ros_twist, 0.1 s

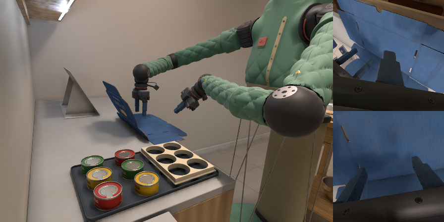R 711 -242 922, 0 -1 -100, -26 97 -1, 80. L 546 -130 952, 49 -47 -73, 3 85 -52, 0. Base. Camera 904 800 1204, -30 -92 -25, -95 30 5

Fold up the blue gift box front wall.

right_twist: {linear: {x: 0.000, y: 0.000, z: 0.000}, angular: {x: 0.00, y: 0.00, z: 0.00}}
right_gripper: {position: 0.080}
left_twist: {linear: {x: -0.107, y: -0.149, z: -0.117}, angular: {x: 0.19, y: -0.30, z: 0.00}}
left_gripper: {position: 0.000}
cmd_vel: {linear: {x: 0.000, y: 0.000}, angular: {z: 0.00}}
